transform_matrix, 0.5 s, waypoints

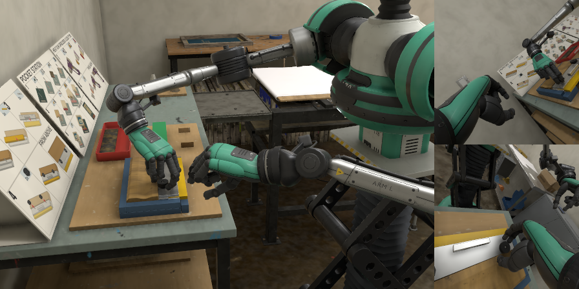R 531 -96 68, 0 0 -100, -65 76 0, 37, tips 15 21 125, 24 73 125, 6 73 125, -10 40 66, -22 39 59. L 484 144 173, 53 -36 -77, -64 43 -64, 13, tips 15 -27 125, 15 -67 125, 7 -43 74, -10 -41 65, -21 -39 59. Base. Camera 624 832 559, -22 -89 -40, -97 25 -1
right matrix: -0.758 -0.653 0.001 0.531 -0.653 0.758 0.004 -0.096 -0.004 0.002 -1.000 0.068; gripper: 0.037; thumb: 0.015 0.021 0.125; index: 0.024 0.073 0.125; middle: 0.006 0.073 0.125; ring: -0.010 0.040 0.066; little: -0.022 0.039 0.059
left matrix: -0.564 -0.638 0.525 0.484 -0.826 0.434 -0.359 0.144 0.001 -0.636 -0.771 0.173; gripper: 0.013; thumb: 0.015 -0.027 0.125; index: 0.015 -0.067 0.125; middle: 0.007 -0.043 0.074; ring: -0.010 -0.041 0.065; little: -0.021 -0.039 0.059
base: 0.000 0.000 0.000

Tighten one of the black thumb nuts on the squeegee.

right matrix: -0.550 -0.835 0.002 0.531 -0.835 0.550 0.002 -0.096 -0.003 -0.001 -1.000 0.068; gripper: 0.025; thumb: 0.015 0.028 0.125; index: 0.024 0.067 0.125; middle: 0.006 0.066 0.126; little: -0.021 0.039 0.059
left matrix: -0.564 -0.637 0.525 0.483 -0.826 0.435 -0.360 0.144 0.001 -0.637 -0.771 0.174; thumb: 0.015 -0.027 0.124; middle: 0.006 -0.043 0.074
